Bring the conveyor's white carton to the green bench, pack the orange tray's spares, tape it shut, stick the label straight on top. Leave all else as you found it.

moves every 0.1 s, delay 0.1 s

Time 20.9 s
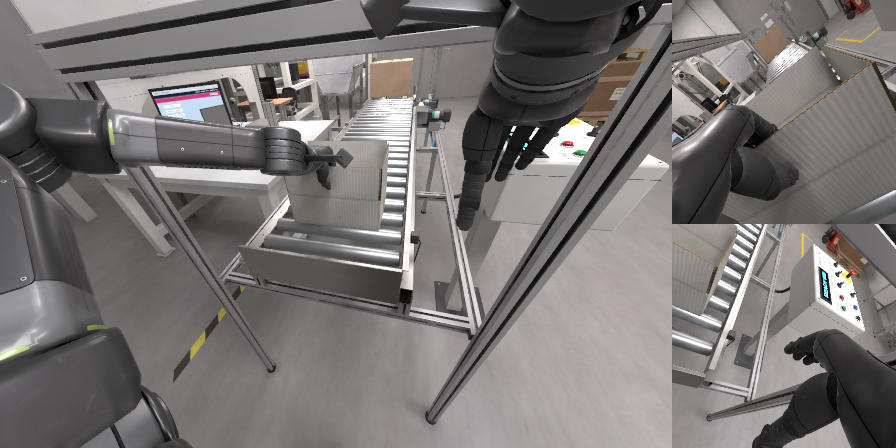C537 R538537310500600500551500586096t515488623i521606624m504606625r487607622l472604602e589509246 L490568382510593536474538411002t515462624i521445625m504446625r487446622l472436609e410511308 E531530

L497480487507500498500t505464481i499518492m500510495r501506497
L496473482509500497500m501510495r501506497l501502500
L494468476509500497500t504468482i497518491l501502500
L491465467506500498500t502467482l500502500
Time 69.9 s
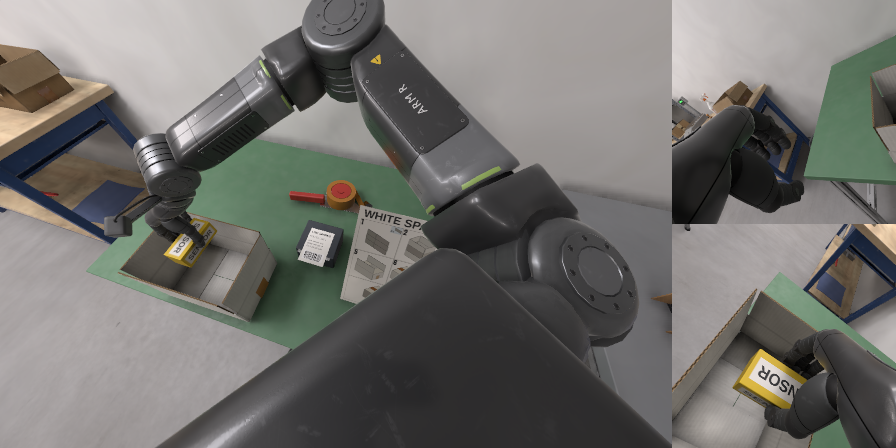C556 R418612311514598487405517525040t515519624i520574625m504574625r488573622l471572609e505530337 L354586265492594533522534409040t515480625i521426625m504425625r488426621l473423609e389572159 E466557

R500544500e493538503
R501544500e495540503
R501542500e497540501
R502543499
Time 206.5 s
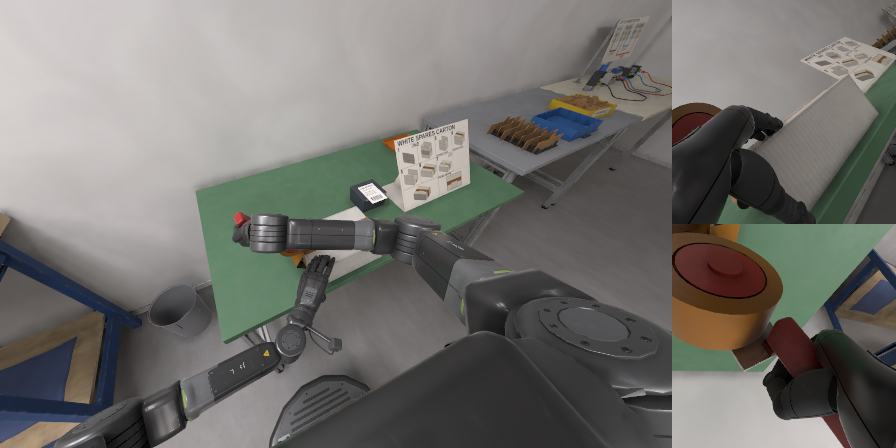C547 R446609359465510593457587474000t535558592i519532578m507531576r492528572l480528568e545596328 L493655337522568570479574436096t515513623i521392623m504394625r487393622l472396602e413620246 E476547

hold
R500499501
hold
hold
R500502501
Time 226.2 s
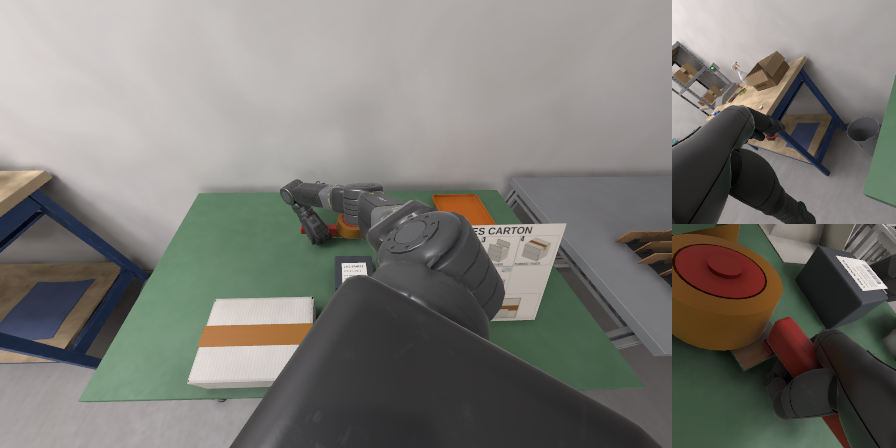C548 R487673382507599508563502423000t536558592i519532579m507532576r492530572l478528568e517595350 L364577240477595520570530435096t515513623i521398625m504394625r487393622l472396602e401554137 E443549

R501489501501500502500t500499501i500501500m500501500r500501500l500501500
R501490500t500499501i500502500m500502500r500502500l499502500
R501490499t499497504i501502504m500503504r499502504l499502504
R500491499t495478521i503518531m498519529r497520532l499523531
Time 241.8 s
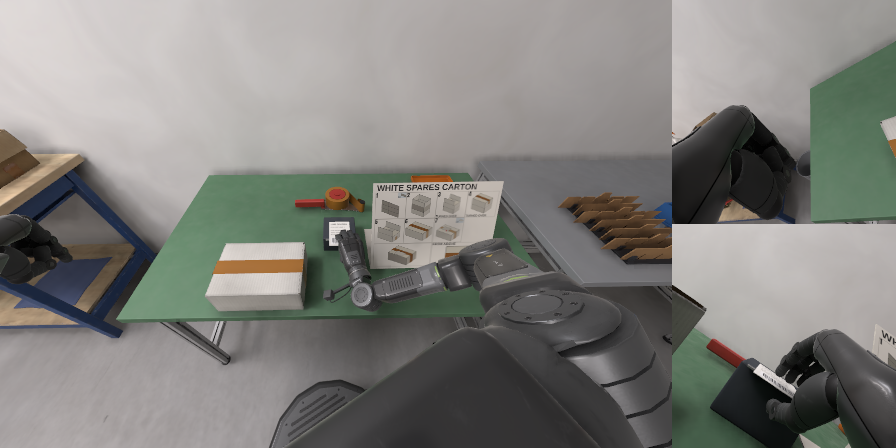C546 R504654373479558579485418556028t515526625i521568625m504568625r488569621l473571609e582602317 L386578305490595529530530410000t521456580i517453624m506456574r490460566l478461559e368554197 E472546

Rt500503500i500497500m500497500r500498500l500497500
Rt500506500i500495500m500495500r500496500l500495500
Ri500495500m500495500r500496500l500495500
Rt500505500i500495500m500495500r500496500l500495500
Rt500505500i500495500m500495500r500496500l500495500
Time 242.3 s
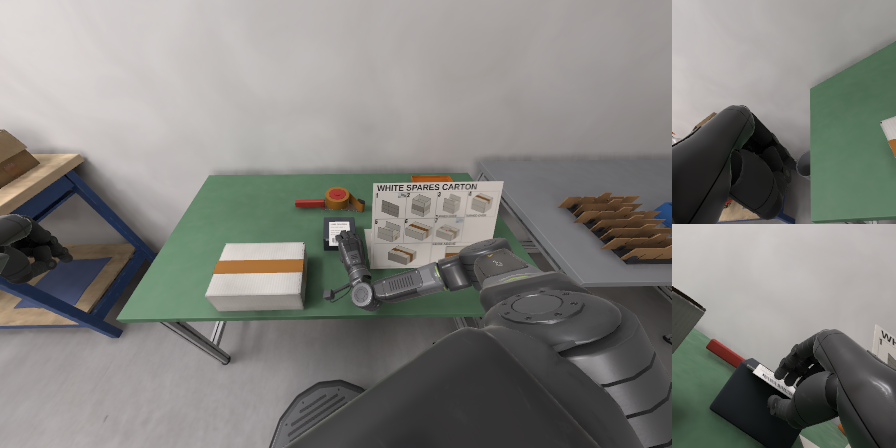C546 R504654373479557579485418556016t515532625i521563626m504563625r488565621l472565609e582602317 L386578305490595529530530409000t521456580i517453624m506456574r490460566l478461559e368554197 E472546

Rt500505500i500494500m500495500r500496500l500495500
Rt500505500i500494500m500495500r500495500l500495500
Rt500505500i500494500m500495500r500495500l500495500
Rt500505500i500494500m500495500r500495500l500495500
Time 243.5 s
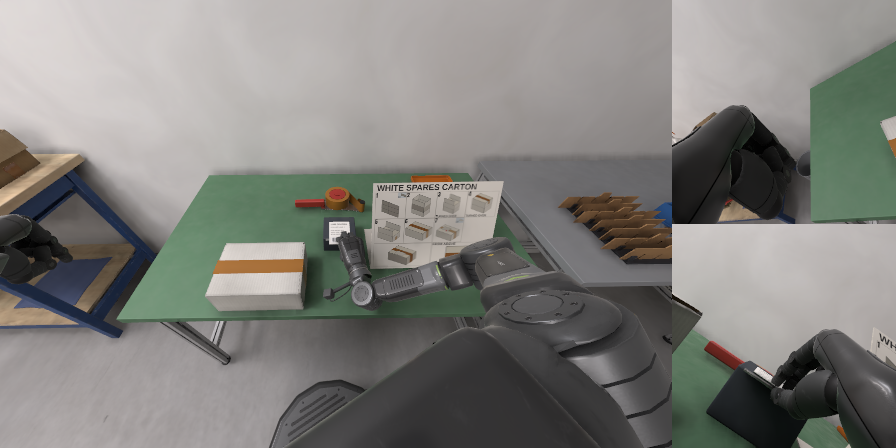C546 R504652373479557579485418555000t515541624i521554626m504553625r487551622l473549609e583601318 L386578305490595529530531410000t521456580i517453624m506456574r490460566l478461559e368554197 E472546

R500481504t501511496i499491497
R500474505t501511496i499490496m500497499
R500460504t501512496i500489496e512480507
R500447502t501513495e516474508
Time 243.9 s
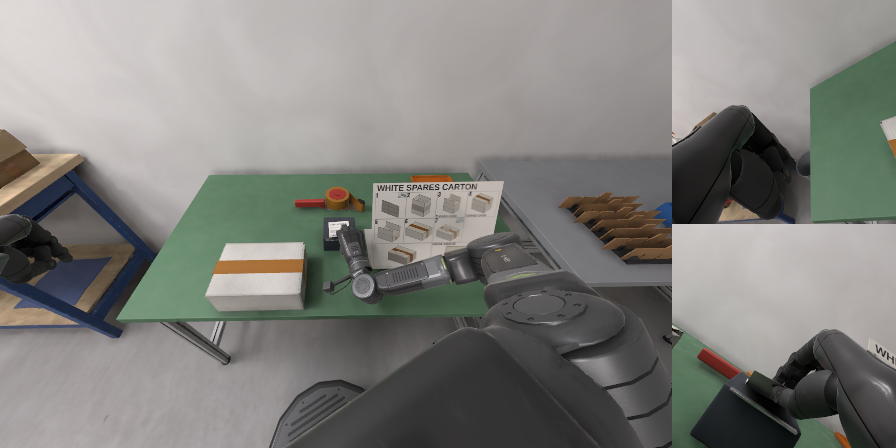C546 R504644375479558579485418556000t515542624i520552626m504553625r488549621l473549609e585598318 L386578305490595529530530409000t521456580i517453624m506456574r490460566l478461559e368554197 E472546

R501439501t502514495m501496498e517471507
R501443501t502515494i498489495m501495497
R500461501t502516493
R500484500t502517493i499488495m500494497
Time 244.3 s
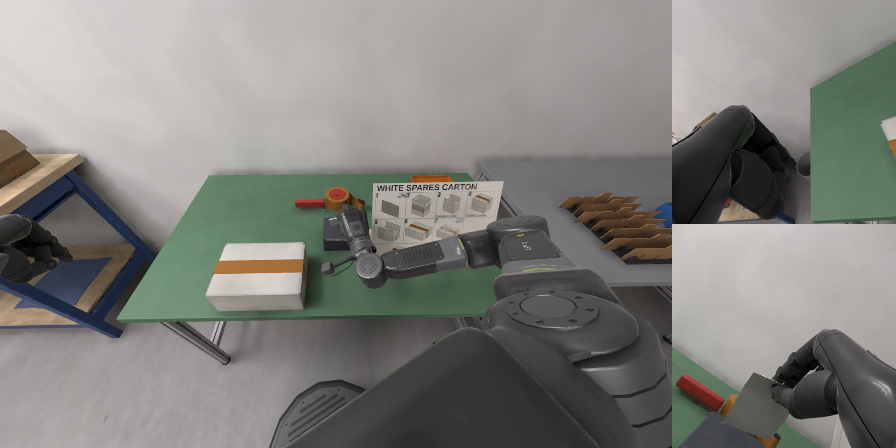C546 R504622375479558579485418556000t515542624i521552626m504553625r488549621l473549609e591588321 L386578305490595529530531410000t521456580i517453624m506456574r490460566l478461559e368554197 E472546

R500497500t503518493
Rt503519492i499486494r500499500
hold
Rt502521491i497485493m501493496
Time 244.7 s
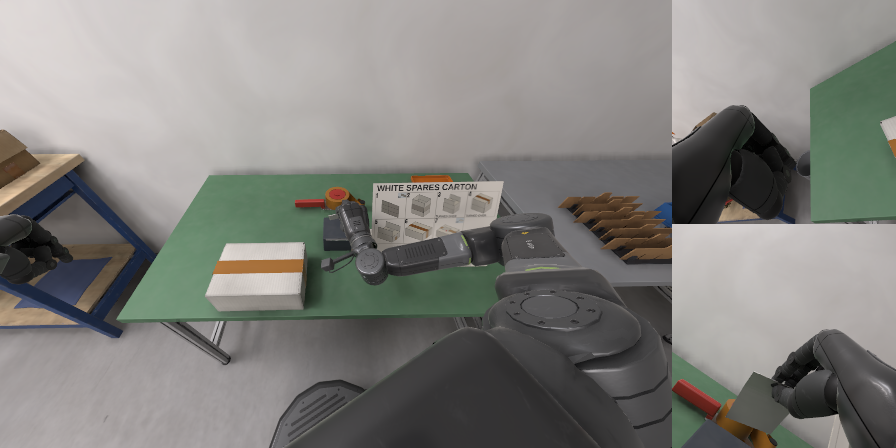C546 R504620375479558579485418556000t515543624i522552626m504553625r488548621l473549609e592586321 L386578305490595529530530409000t521456580i517453624m506456574r490460566l478461559e368554197 E472546

R499499499500499500500 L501500500500501500500
R495498495500495501500t504522490i500484493m501492496r500499499 L503504503501504500500
R489496491500491501500t506524489i503483493 L506510506503509499500
R483494486500486502500 L510516510505515498500
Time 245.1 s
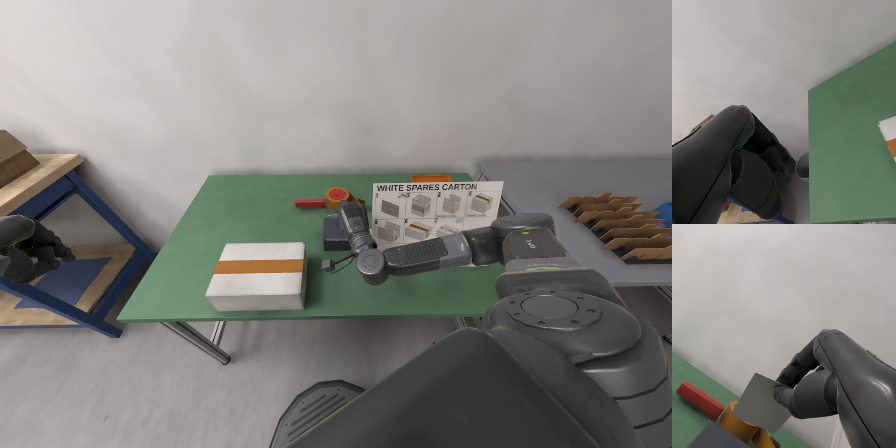C546 R502620374475557578484418555000t513543623i517552625m504553625r488547620l473549609e593586321 L386579306491595530527531409000t521456580i517453624m506456574r490460566l478461559e368555197 E472546

R478492484500482503500t506525488i502482492m500492496 L513520513506518498500
R475492482499480503500t505526487m500491495 L514523515506519498500
R475492482499480503500 L514523515506520498500
R475492482500480503500t504528486i497481491m500490495 L514523515506520498500
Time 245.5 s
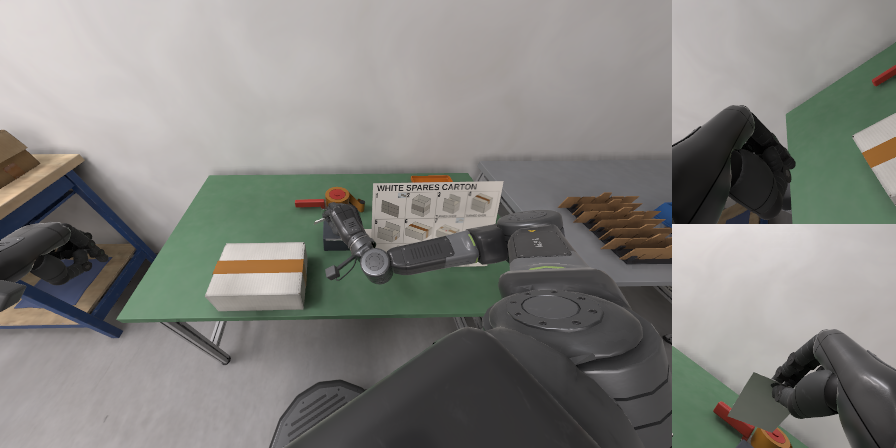C546 R491617367453557568473418550000t515543624i522552626m504553625r488547620l473549609e595583321 L392589312503592538502538408000t521456580i517453624m506456574r490460566l478461559e368558196 E472546

R475493482500480503500t504529485r500499500 L514522515506520498500
R475494482500479503500t504530484i497480490 L515523516506520498500
R475495483499480503500 L513523516507520498500
R475496483499480503500t505531483i497478489m502489495r501499500e495497505 L513523516507520498500
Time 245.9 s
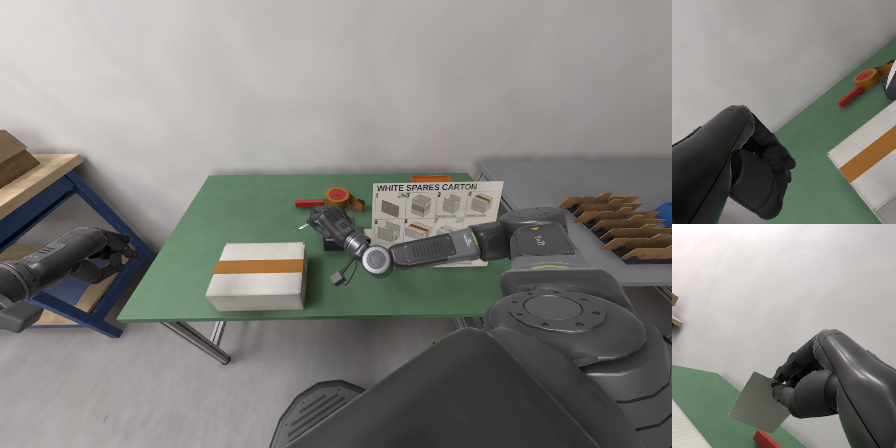C546 R482615360437555555464417542000t515543623i521552626m503553625r488546620l473549609e595582321 L398596317515589542482544412000t521456580i517453624m506456574r490460566l478461559e368561200 E472546

R474497483499480504500t506532482i498477488m502489494e492499507 L513522516506520498500
R474498482500479504500 L514522516506520498500
R474499482500480503500 L515523516507520498500
R474498482500480503500 L515522516507521498500
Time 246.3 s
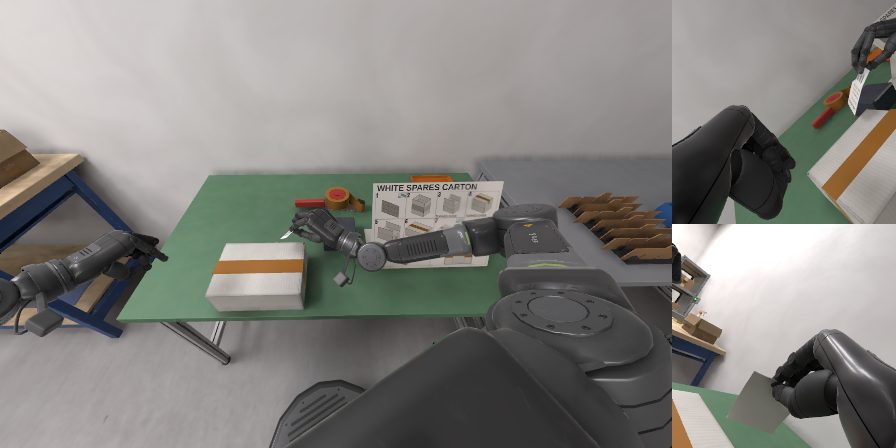C546 R470614351421552533457415531000t515543623i522552626m503553625r489545620l473549609e591582324 L404607325531585543459553426000t521456580i517453624m506456574r490460566l478461559e369574211 E472546

R474498483499480503500 L515522515507521498500
R474499483499480503500 L514522515507520498500
R474499483499480503500 L514524515506519498500
R474499482499480503500 L514529514505516499500e518521535
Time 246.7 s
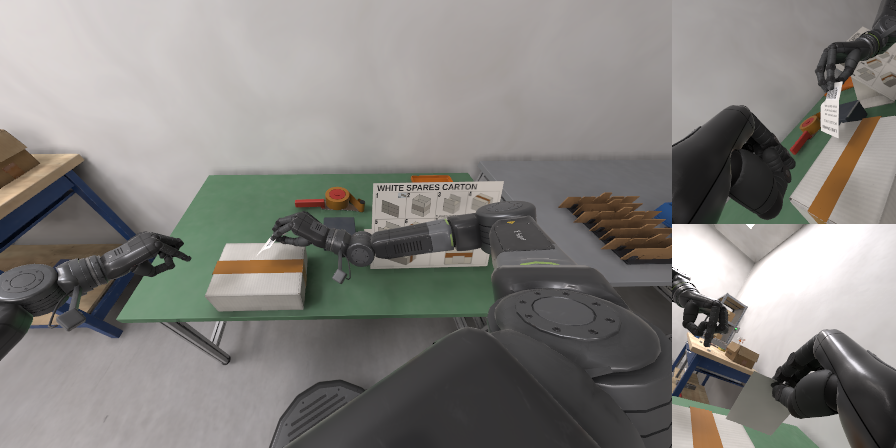C546 R459614344413549510454413519000t515544623i522552626m503553625r489545620l473549609e583583328 L410616331545580540443560444000t521456580i517453624m506456574r490460566l478461559e376587224 E472546

R474498482499480503500 L514534511504513499500e518519530
R474500482500479503500 L512537505e516518520
R476504484500481503500 L509534501501503500500e513516510
R484513488500487502500 L505521499
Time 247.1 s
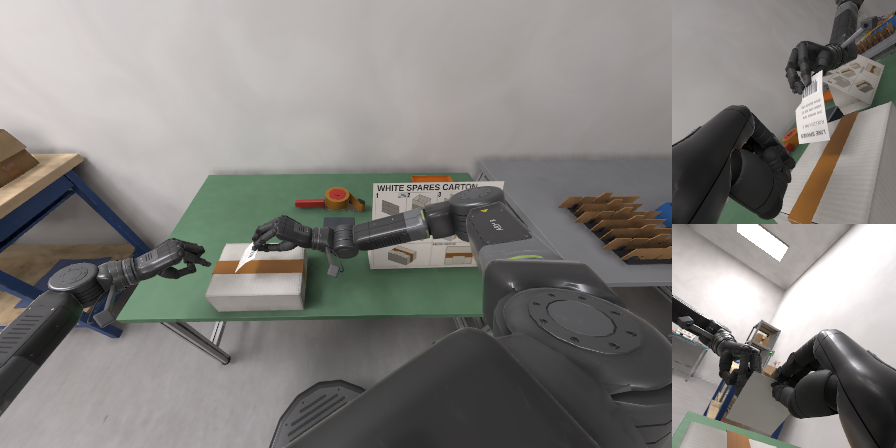C546 R450614337412545489454412509000t515544623i522552626m503553625r489545620l473549609e574580333 L414628333551578537438563454000t521456580i517453624m506456574r490460566l478461559e381593231 E472546

R492523493
R498519497
L501498499
R501500499i497477488m502488493
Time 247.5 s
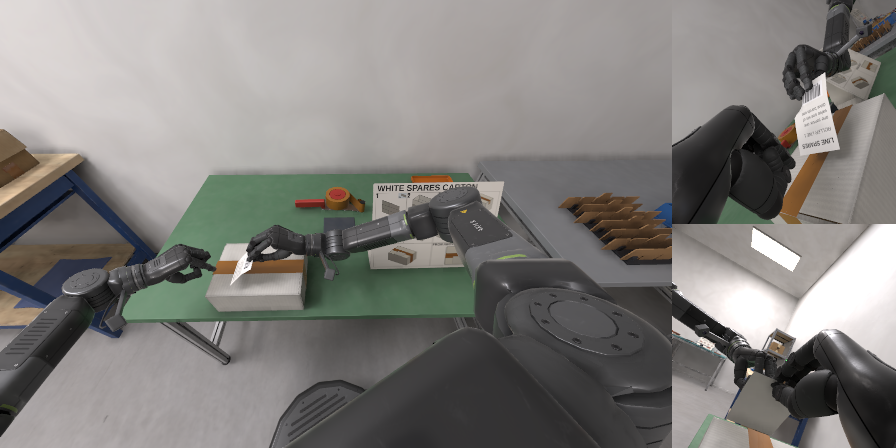C546 R447621335412544481454411505000t515544623i522552626m503553625r489545620l473549609e565582335 L415632333551578537437563454000t521456580i517453624m506456574r490460566l478461559e383595232 E472546

hold
hold
hold
hold
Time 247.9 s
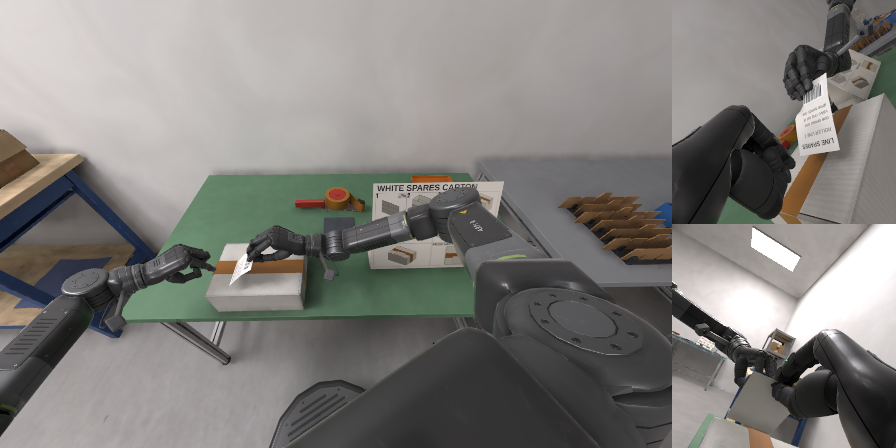C546 R447621335412544482454411505000t516543623i521552626m507553625r489545620l473549609e565583335 L415632333551578537437563454000t521456580i517453624m506456574r490460566l478461559e383595232 E472546

L501498500
hold
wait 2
E508501
E532504
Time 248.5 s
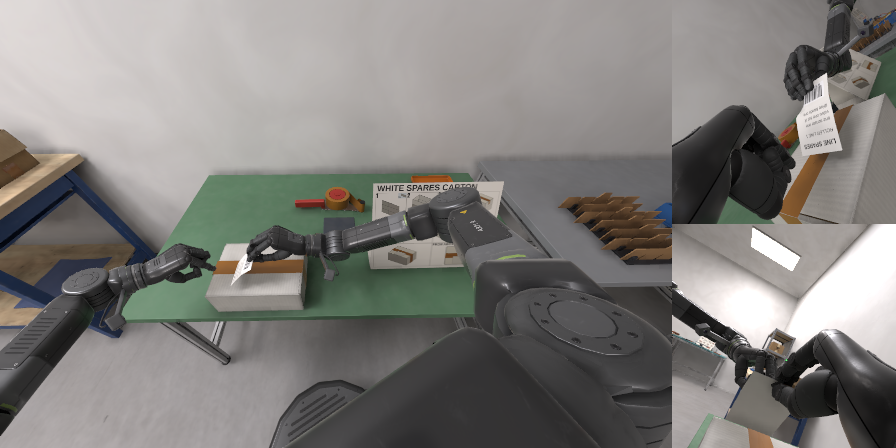C546 R447621335412544482454411505000t516543623i521552626m507553625r489545620l473549609e565583335 L415632334551578537437563454000t521456580i517453624m506456574r490460566l478461559e383595233 E472546

E564508
E589512
E595513
E578511
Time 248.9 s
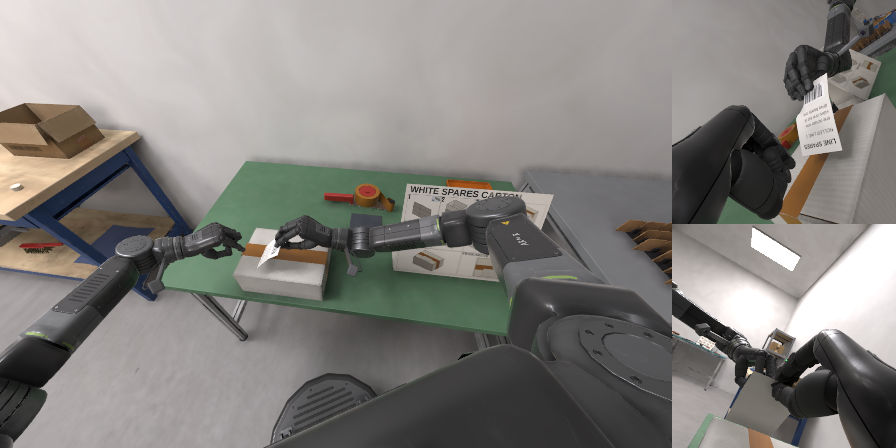C548 R475620346411544505457411517000t516543623i521552626m507553625r489545620l473549609e589582316 L445631352558578523428563472000t521456580i517453624m506456574r490460566l478461559e387595263 E487548

hold
hold
Rt505531483m498487493
hold
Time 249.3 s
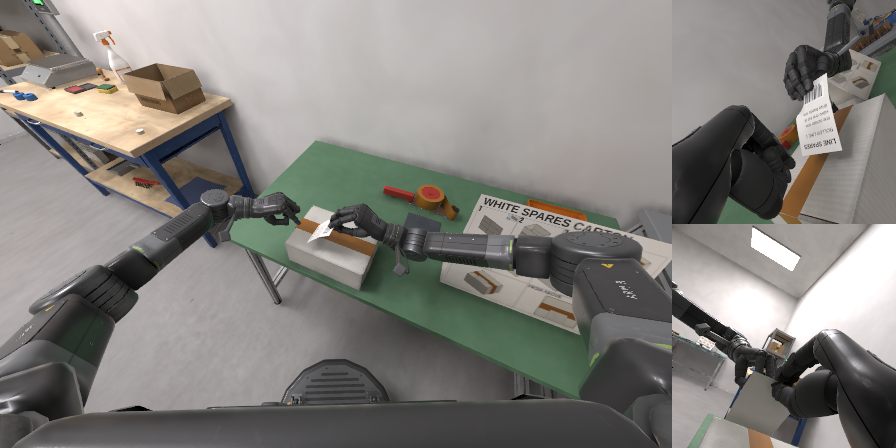C550 R500620349414544523461411525000t516543623i521552626m507553625r489545620l473549609e605581295 L471631362562578510423563487000t521456580i517453624m506456574r490460566l478461559e396594286 E499550

hold
hold
Rt506531483m496486492
R499500500499500499500
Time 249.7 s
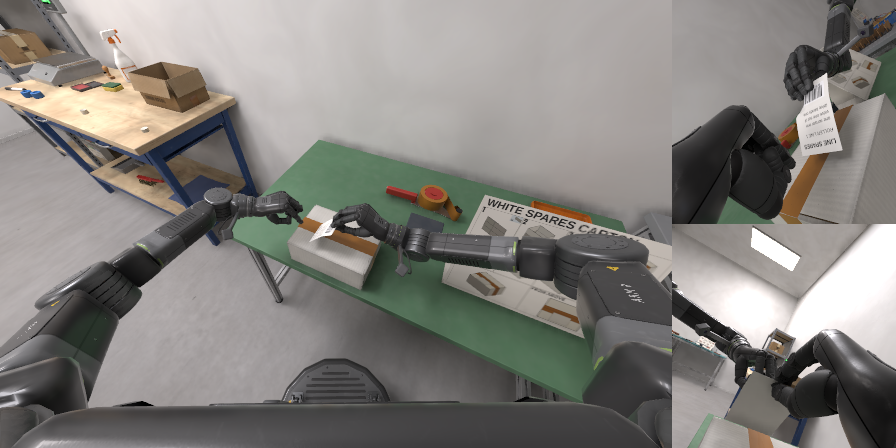C550 R501620349414544524462411526000t516543623i521552626m509553625r489545620l473549609e605581295 L472631362562578510423563488000t521456580i517453624m506456574r490460566l478461559e397594287 E499550

R496503503497499495500
R495507504495499493500
R497511503496499493500e494491509
R502513500497499495500e496495506 L505501497
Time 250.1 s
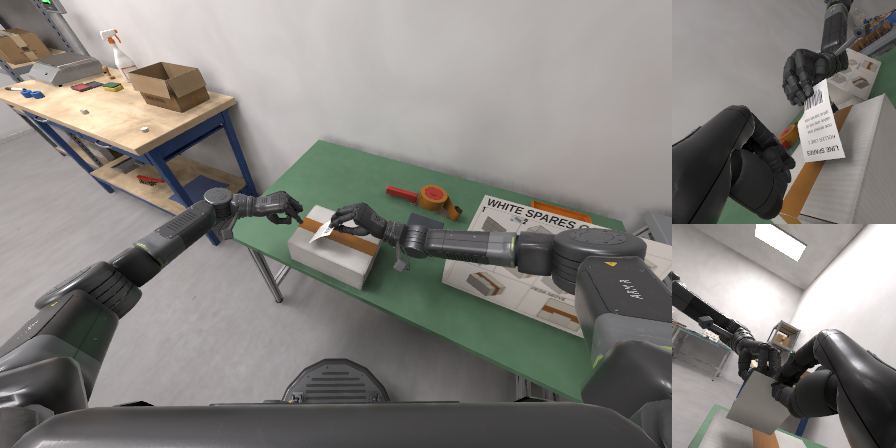C550 R499622350416551521456415529000t516543623i521552626m507553625r489545620l473549609e605580296 L472631362562578510423563488000t521456580i517453624m506456574r490460566l478461559e397594287 E499550

R507513497 L515507493
R510514494 L526514487
R511515494501500501500 L534519484
R509515495 L533521484
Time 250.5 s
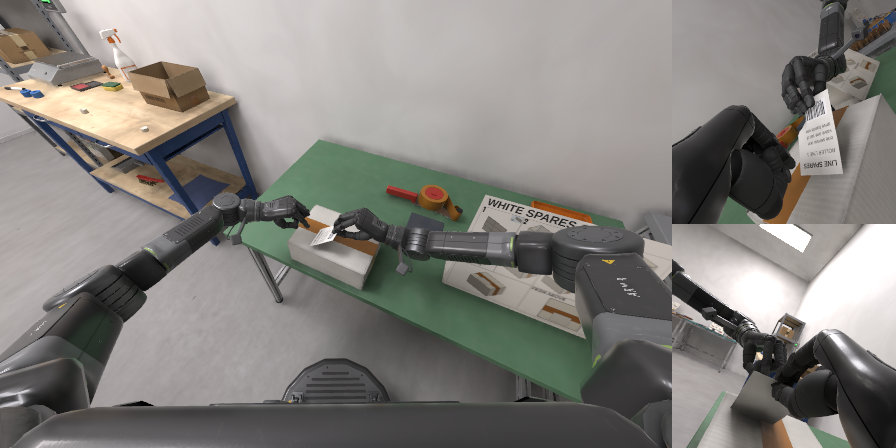C550 R502628349418554520453417530000t516543623i521552626m507553625r489545620l473549609e604579297 L479634359562578510423563488000t521456580i517453624m506456574r490460566l478461559e398596287 E499550

R507513496501500501500 L523520489
R504509497500500501500 L510517495
R502505497 L504513498e506504500
L502510498
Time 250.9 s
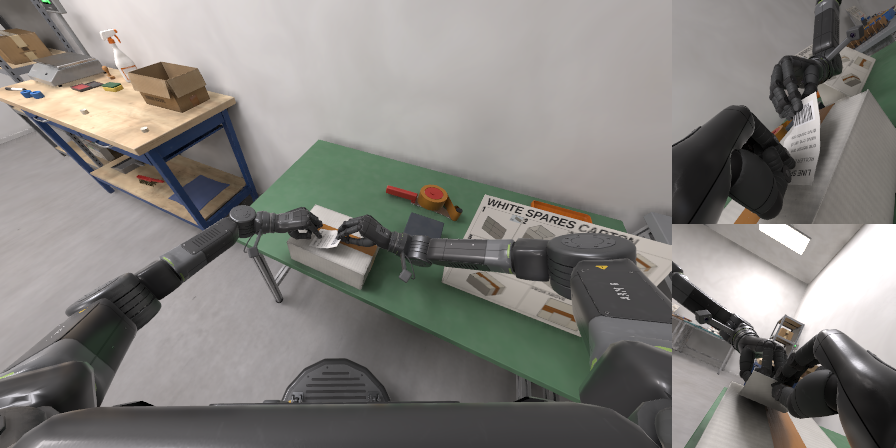C550 R504633348417552520454416530000t516543623i521552626m507553625r489545620l473549609e604582296 L486642356562578510423563488000t521456580i517452624m506456574r490460566l478461559e402601285 E499550

L501507498
L500506498
hold
hold
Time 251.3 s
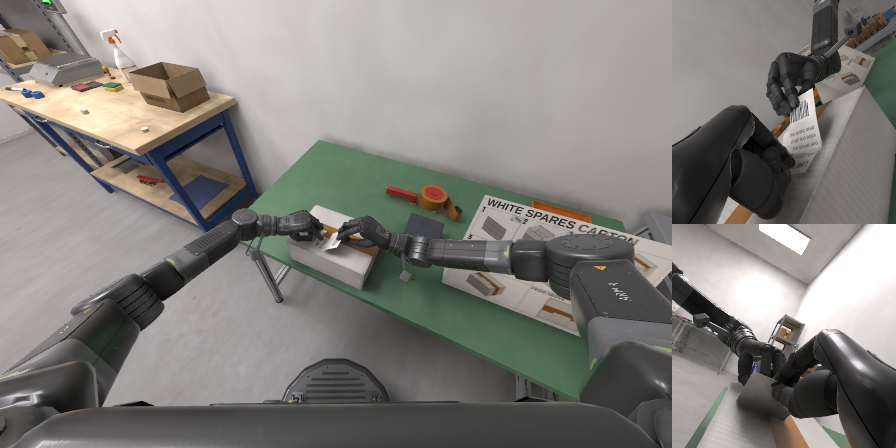C550 R505633348417552520454416530000t516543623i521552626m507553625r489545620l473549609e604583296 L487644356562577510423563488000t521456580i517450625m506456574r490460566l478461559e404602286 E499550

R500497500t506527487i498480490m498487493 L501504499
R499496500t503512495i499491496m499495497 L502504498
R498495501t500499500i500501500m501500500 L503504498i501504499
R498494501m504501500r500501500l500501500 L504504497
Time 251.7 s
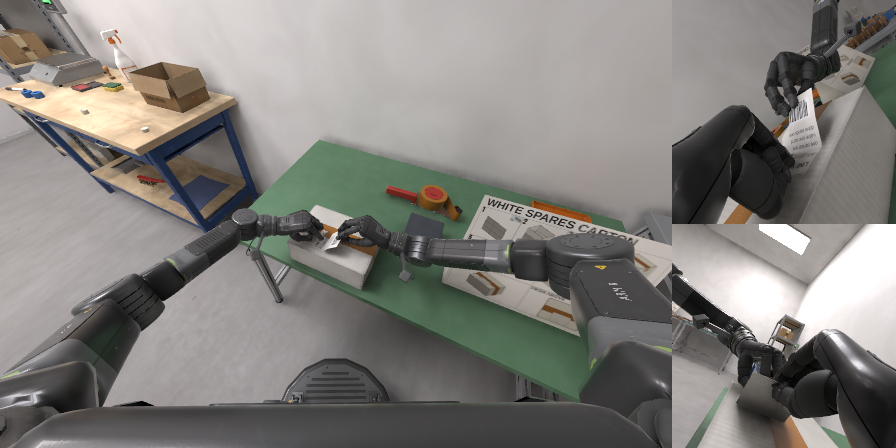C550 R504633348417552520454416530000t515542624i521552626m504553625r489545620l473549609e604583296 L487644356563577510424563488000t521456580i517450625m506456574r490460566l478461559e404602286 E499550

R499494501t500499500i500502500m502502500r500503500l500503500 L505504496i501504499
R500495500t500499500i500502500m501503500r500504500l500504500 L505504496
Rt500497500i500505500m501505500r500506500l500505500 L505505495i500503499
Rt500489500i500511500m499510500r500515501l499514500 L506505494i500502499
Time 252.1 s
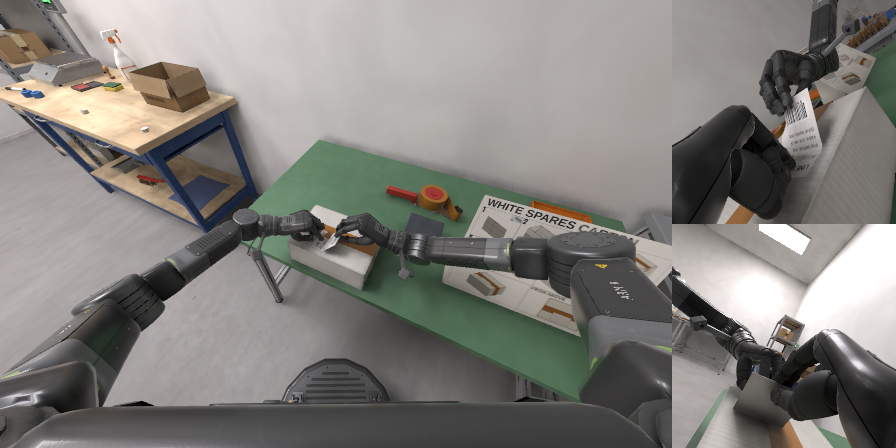C550 R504631348417552520454416530002t515539624i521555626m507556625r489548620l473552609e604582296 L488644356562577510424563488000t521456580i518453624m506456574r490460566l478461559e404602286 E499550

Rt500487499m498509500r499514501l500514500 L506505494
R501498499t500487499r499510501l500510500 L506505495
R502498498t500491499m498502500r499506501l500505500
R504497498
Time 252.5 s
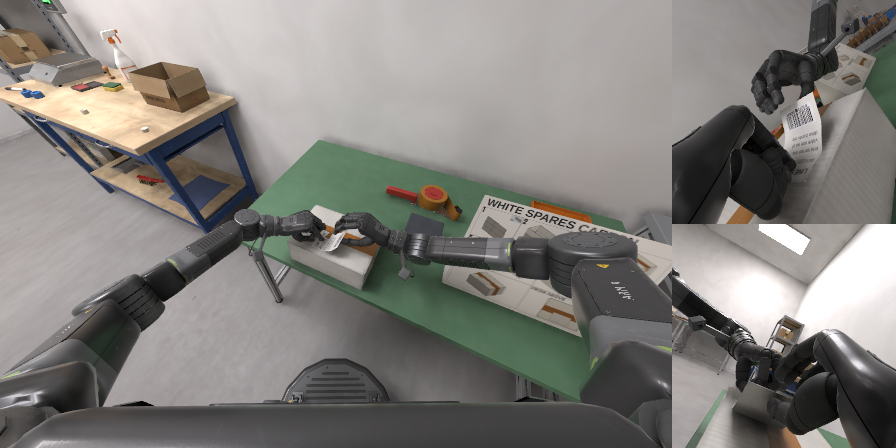C550 R504630348417552520454416530026t515524623i521565626m505565625r488564621l473566609e604582296 L489643355562577511423563488000t521456580i518455623m506456574r490460566l478461559e404603286 E499550

R505496497t500498500
R506495497t500501501
R508494496t500504501 Li500499501
R509494496t501506500 Li500498501
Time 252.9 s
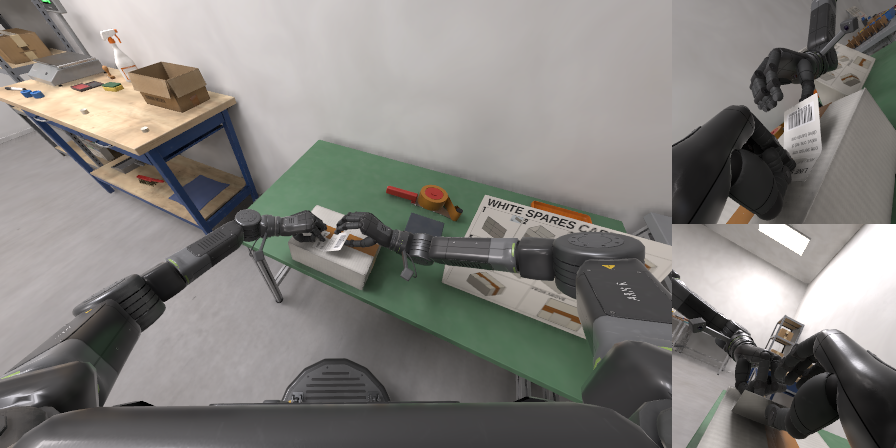C550 R505630348417552520454416530031t514520624i521565626m504565625r488566621l472567609e605581295 L490643355562577510424563488000t521456580i518454624m506456574r490460566l478461559e404603286 E499550

R510493495t502508500 Li500498501
R509493495t502509499
R507494496t503509499 Li500504499
Rt503508499
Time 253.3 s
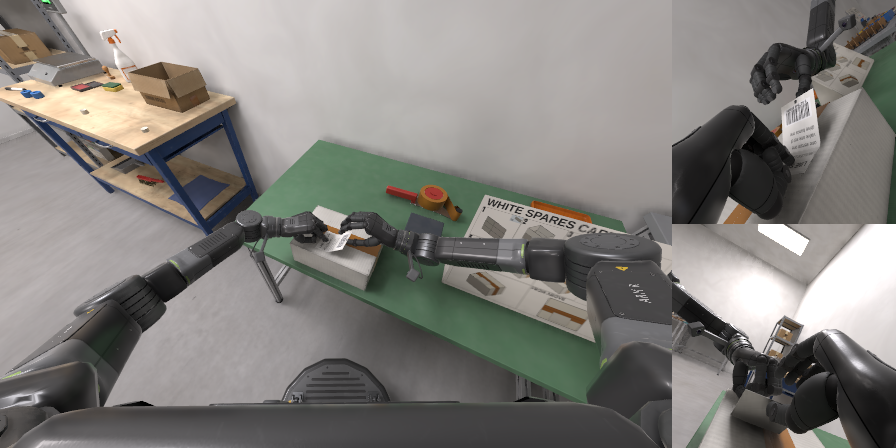C550 R508628346417552520454416530027t514524625i521565626m504565625r488566621l472567609e608580294 L490644354563577510424563488000t521456580i517447626m506456574r490460566l478461559e404603286 E499550

Rt503508499
Rt503508498
Li501507498
hold
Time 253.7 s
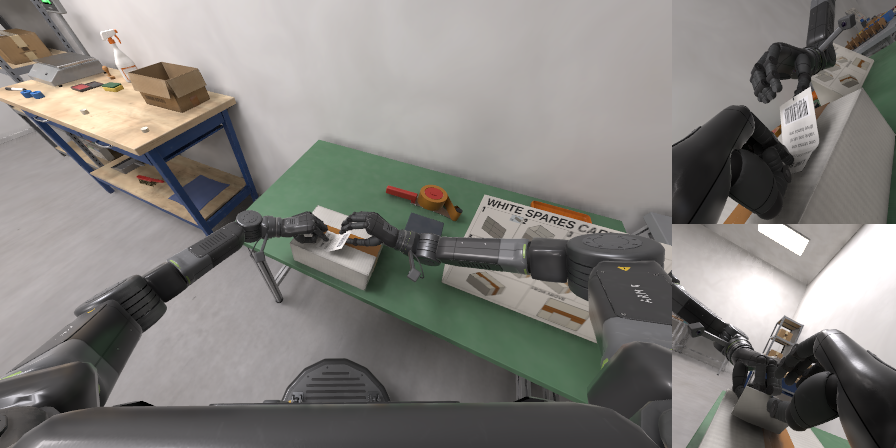C550 R508628346417552520454416530023t515528625i521565626m504565625r488566621l472567609e608579294 L490644354563577510424563488000t521456580i516446626m506456574r490460566l478461559e404603286 E499550

Rt502506498 Li501508497
R500499499 L500503499500499501500i501509497
R499500500 L503503498500498501500
R497501500t502504499 L505504496i501509497
